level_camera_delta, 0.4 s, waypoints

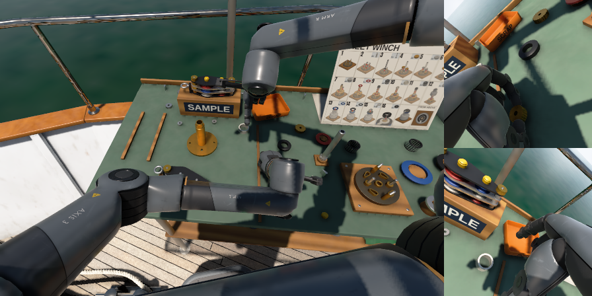R 92 446 482, 0 100 0, 26 0 97, 71, tips 17 -13 122, 29 105 124, 6 44 75, -13 40 67. L 161 600 329, -3 100 1, 0 1 -100, 8, tips 17 -28 107, 25 -62 109, 6 -44 70, -13 -40 62. Base. Head -10 54. Camera 609, 0 81 59, 100 0 0

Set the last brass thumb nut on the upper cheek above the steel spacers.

R500500500t500500500i500500500m500500501r500500500 L461451486500489500492t501497499i499506498m500500496r500499496 B500500500
